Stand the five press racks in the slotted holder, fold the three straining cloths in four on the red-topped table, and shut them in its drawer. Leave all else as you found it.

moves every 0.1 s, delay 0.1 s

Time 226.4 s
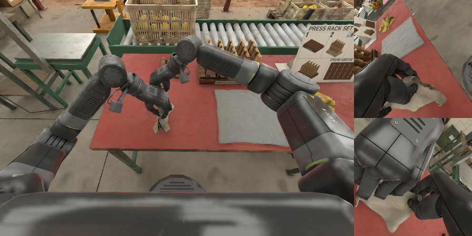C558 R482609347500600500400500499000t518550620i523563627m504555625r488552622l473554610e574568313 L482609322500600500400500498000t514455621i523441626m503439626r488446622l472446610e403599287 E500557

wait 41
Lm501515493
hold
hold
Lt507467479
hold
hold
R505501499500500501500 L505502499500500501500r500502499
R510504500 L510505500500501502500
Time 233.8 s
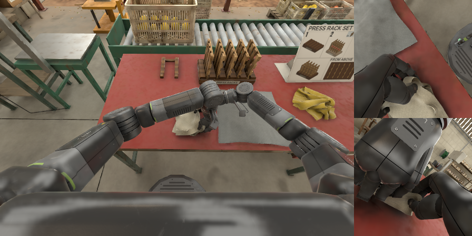C558 R526642348449586500414449499000t517551620i521563627m504555625r488552622l473554610e600597283 L526642323449586499414449499000t513455621i523442625m503440626r487446622l472446610e456593304 E500557

R509505499500500505500 L509505499501500505500e518489502
R504502500 L504502499
L501500499
hold
R499499499
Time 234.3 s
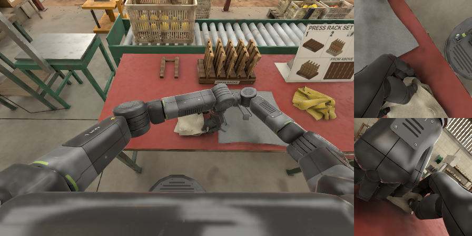C558 R530644348442582500418442499000t517551620i521563627m504555625r488552622l473554610e599599282 L530644323442582500418442499000t513455621i523442625m503440626r487446622l472446610e463588305 E500557

hold
hold
hold
R498499499 L498499499
hold
L498500499
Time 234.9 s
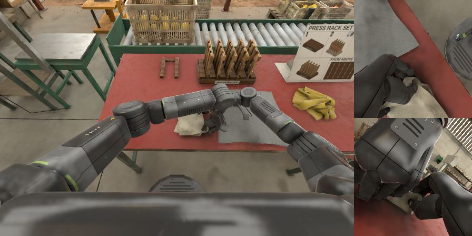C558 R530644348443582500418443499000t517551620i521563627m504555625r488552622l473554610e599599282 L530644323442582500418442499000t513455621i523442625m503440626r487446622l472446610e463589305 E500557

hold
hold
hold
Rt503525484i499474489m500492496r500502500l499502500 Lt507471483i496521490m501513493r500500499l500499500
Rt500505496i499487495m500502499r499509501l498509500 Lt504490495i497507496m501503497r500492500l499493500
Rt499480503i501503498m500514500r500514500l499514500 Lt502515503i496491500m501492499r500486500l500484500
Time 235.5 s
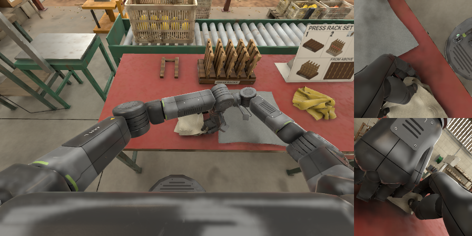C558 R530644348443582499418443499000t516551620i517564626m503554624r488553622l472555610e599599282 L529645323442582500418442499000t513454621i527445624m503439626r487445622l472445610e463589305 E500557

Rt498471505i503508499m501516501r500517500l500514500 Lt502524504i494482501m501489499r500484500
Rt497468504i502511499m501518501l500510500 Lt504528504i497483501m501489500r500488500
Rt499482502i501508501m500508501r500508500l501508499 Lt501516501i499490500m500494500l501493499
Rt500495500i501502500m500503500 Lt500505500i499498500
Rm500499500 Li500501500m500501500
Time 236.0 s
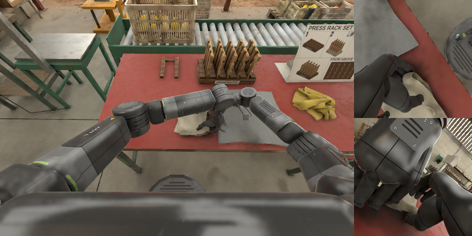C558 R530644348443582499418443499039t515519624i521573625m504574625r487572622l472573609e599599282 L529645323442582499418442499039t515480624i521426625m504427625r487427622l473428609e463589305 E500557

Rt500502500
Lt500499500
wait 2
R504496500 L504497499
R509494500 L510495499e512490502
R516491500 L517491499e518483503
R519488499 L520488499e521479503
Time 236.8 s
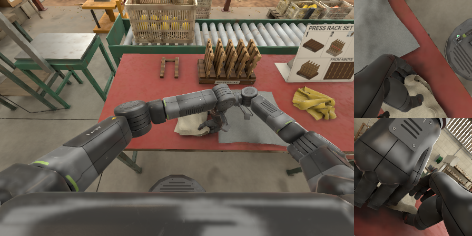C558 R532643348443582499418443499036t515521624i521572625m504573625r487573622l472574609e600598282 L532644323442582499418442499036t515479624i521428625m504428625r487427622l473425609e465587305 E500557

R518485499500500499500 L518486499e519479503
R516484499499500498500 L513485500500500499500e513483503
R513482500499501494500 L506483500500500494500e497488507
R511480500499502489500 L502481500500500489500e482491511
R509478500499503486500 L499478500500500486500e474493512
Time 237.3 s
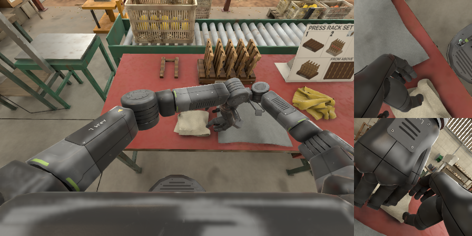C558 R541637348445584499416445500036t515521624i521572625m504573625r487573622l472574609e605593280 L539637323444583499417444499036t515479624i521428625m504428625r487427622l473425609e470578307 E500557

R508477501499503486500 L498476499500500485500e473492512
R507475502499503487500 L498475498500500486500e473490511
R506475502499503487500 L498474499500500487500e475491509
R504479501499503489500 L498478499500500489500e480493506
R502483500499502492500 L498483499500500491500e485494504
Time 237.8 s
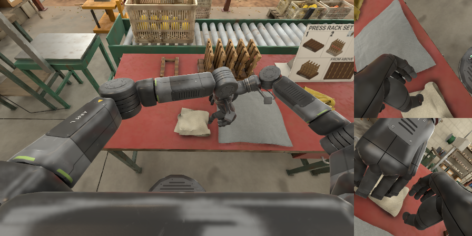C558 R546626349467594500406467506036t515521624i521572625m504573625r487573622l472574609e613582281 L540626323466594500406466499036t515479624i521428625m504428625r487427622l473425609e457574313 E500557

R500490500 L498490499e492496502
Le498498501
R499499499
hold
hold
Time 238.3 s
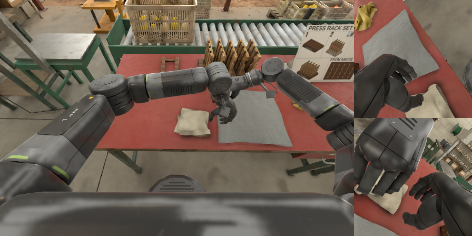C558 R547622350474597499404474508036t515521624i521572625m504573625r487573622l472574609e614579282 L540622323474597500403474499036t515479624i521428625m504428625r487427622l473425609e452572315 E500557

hold
hold
R498498499
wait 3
B500498500
B500493500
B500486499
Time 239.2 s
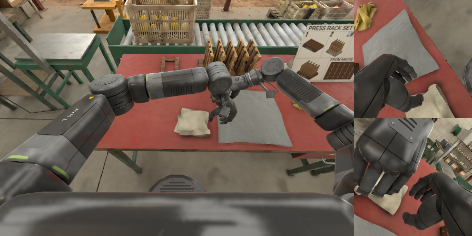C558 R547622350474596499404474507036t515521624i521572625m504573625r487573622l472574609e614579282 L540622323474597500403474499036t515479624i521428625m504428625r487427622l473425609e453572315 E500557

B500478499
R502500499 B501471498
L502499499 B501464498
B501458498
B501453498
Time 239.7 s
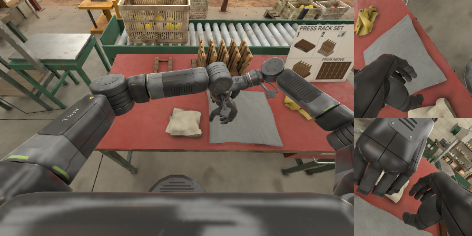C558 R548622350474597499404474508036t515521624i521572625m504573625r487573622l472574609e615579282 L541622323474597500403474499036t515479624i521428625m504428625r487427622l473425609e454572315 E500557

B501449498
B501446497
B501443497
B501442497
B501441497
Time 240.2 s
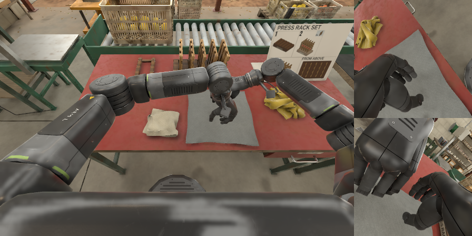C558 R547622350474596499404474507036t515521624i521572625m504573625r487573622l472574609e614579281 L541622323474597500403474499036t515479624i521428625m504428625r487427622l473425609e453572315 E500557

B501441497
B500442497
B500445497
B501449497
R497498499500500499500 B501453498
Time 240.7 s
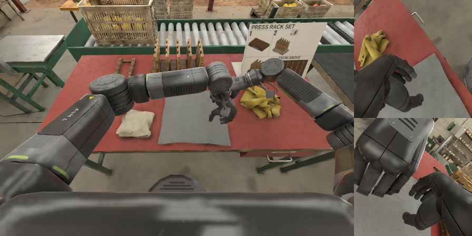C558 R547622350473596499404474507036t515521624i521572625m504573625r487573622l472574609e613579281 L540622323474596500404474499036t515479624i521428625m504428625r487427622l473425609e452572314 E500557

B501459498
B501464498
B501471499
B500477499
B500485499
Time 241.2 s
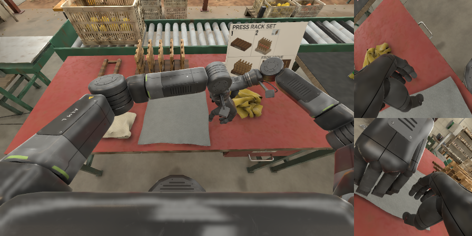C558 R546622350474597499404474507036t515521624i521572625m504573625r487573622l472574609e613579282 L540622323474597500404474499036t515479624i521428625m504428625r487427622l473425609e451572315 E500557

B500492499
hold
hold
hold
hold
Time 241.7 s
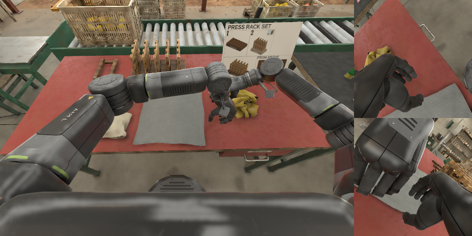C558 R546622350474597499404474507036t515521624i521572625m504573625r487573622l472574609e614579282 L540622323474597500403474499036t515479624i521428625m504428625r487427622l473425609e452572315 E500557

hold
hold
hold
hold
hold
